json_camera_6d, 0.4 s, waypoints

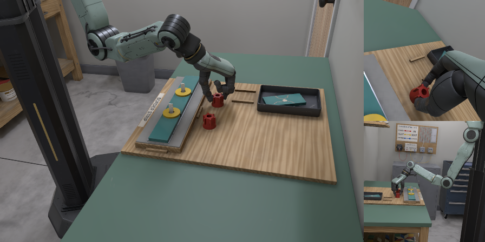R 112 -80 990, 7 82 57, 98 -17 12, 12, tips 20 34 149, 21 79 150, 8 52 89, -14 48 79. Camera 555, -7 -82 -57
{"arm": {"position": [0.112, -0.080, 0.990], "rotation": [-0.200, -0.551, 0.811, 0.977, -0.172, 0.124], "gripper": 0.012, "thumb": [0.020, 0.034, 0.149], "index": [0.021, 0.079, 0.150], "middle": [0.008, 0.052, 0.089], "ring": [-0.014, 0.048, 0.079]}}

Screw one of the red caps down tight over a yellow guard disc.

{"arm": {"position": [0.112, -0.081, 0.990], "rotation": [-0.195, -0.551, 0.811, 0.978, -0.169, 0.120], "gripper": 0.000, "thumb": [0.022, 0.059, 0.140], "index": [0.024, 0.052, 0.141], "middle": [0.008, 0.052, 0.085], "ring": [-0.014, 0.048, 0.076]}}
